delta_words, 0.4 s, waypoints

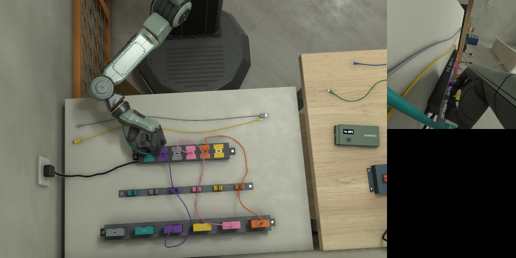R -139 1373 191, 8 45 -89, 100 -8 5, 2, tips 20 40 129, 24 68 132, 8 54 76, -13 52 68. Base. Camera 2269, 0 98 20, 100 0 0

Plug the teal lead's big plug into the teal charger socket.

R up 5 tipaway 0 close 2t502508497i502491496m500500500r500500500 B500500500
